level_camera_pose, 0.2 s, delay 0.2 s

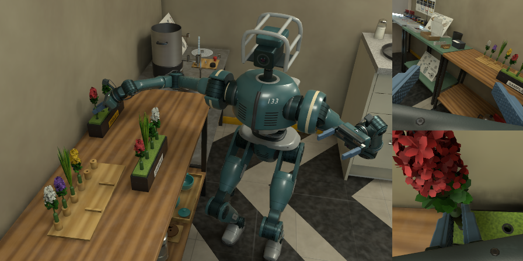R -481 949 1592, -82 57 -5, -6 -1 100, 14. L 479 795 1090, -88 12 -46, -46 -4 88, 110. Base. Camera 1080, 0 56 83, 100 0 0
R380737648418557495494499600014 L620699523412512454454496588110 B500500500

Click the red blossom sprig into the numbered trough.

R380740648418557495494500600000
